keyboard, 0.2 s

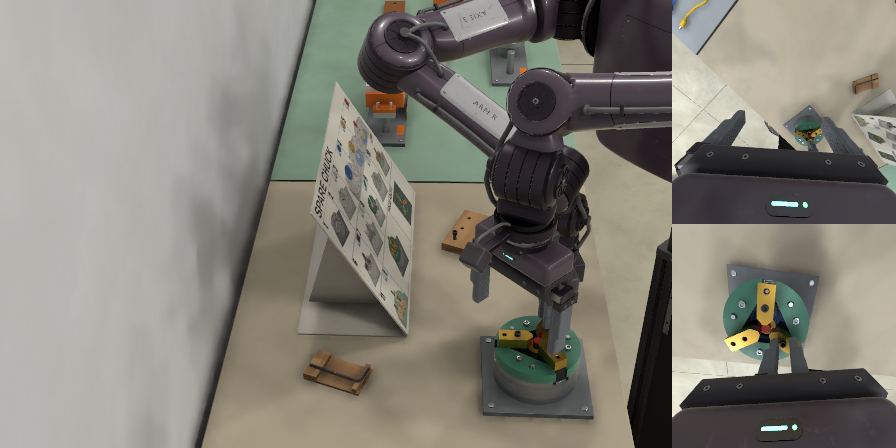R 279 1050 1108, 0 100 0, -11 0 99, 15. L 175 794 839, 0 100 0, -63 0 78, 110. Base. Camera 1161, -3 61 79, 100 5 0

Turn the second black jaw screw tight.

R> q23
